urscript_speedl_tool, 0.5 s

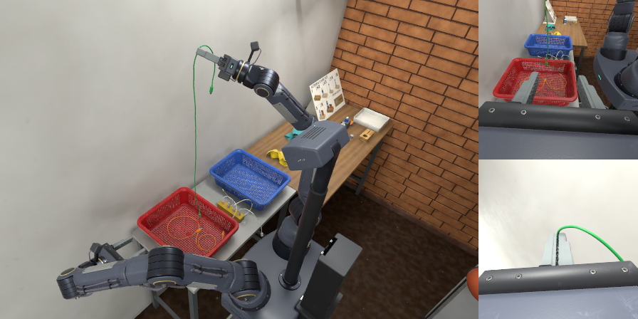R -94 414 962, -93 -31 21, 4 47 88, 2. L -303 984 642, 60 26 76, 78 3 -63, 60. Base. Camera 2157, 4 66 75, 100 -6 0

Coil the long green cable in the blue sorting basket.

speedl(in_tool([0.126, 0.129, -0.093, -0.44, 0.11, -0.16]), a=5) # right
rq_move(255) # right
speedl(in_tool([0.000, 0.000, 0.000, 0.00, 0.00, 0.00]), a=5) # left
rq_move(116) # left
set_base([0.000, 0.000, 0.000])
